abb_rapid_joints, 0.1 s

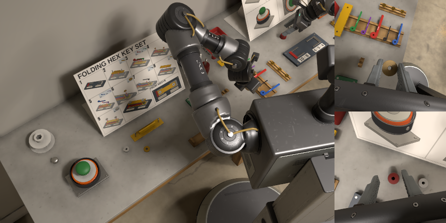R joints 82 19 -105 24 -53 35 -132, 744 -283 57, 25 44 -87, 87 -50 -1, 49. L joints 109 15 -117 137 -44 -27 -37, 396 30 165, 25 -43 -87, -86 -50 0, 32. Torso joints 716. Camera -362 518 1359, 50 -10 -86, -19 -98 0
T_ROB_R: MoveAbsJ [81.6,18.6,-105.4,24.3,-52.8,35.4,-132.0], vmax, fine, tool0;
T_ROB_R: g_MoveTo 49.2;
T_ROB_L: MoveAbsJ [109.1,15.4,-116.8,137.4,-44.3,-27.3,-37.4], vmax, fine, tool0;
T_ROB_L: g_MoveTo 31.9;
Set_torso [716.1];

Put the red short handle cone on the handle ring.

T_ROB_R: MoveAbsJ [81.6,18.6,-105.2,24.4,-52.9,35.2,-132.1], vmax, fine, tool0;
T_ROB_L: MoveAbsJ [116.2,22.5,-114.3,138.4,-43.3,-16.4,-42.2], vmax, fine, tool0;
T_ROB_L: g_MoveTo 0.3;
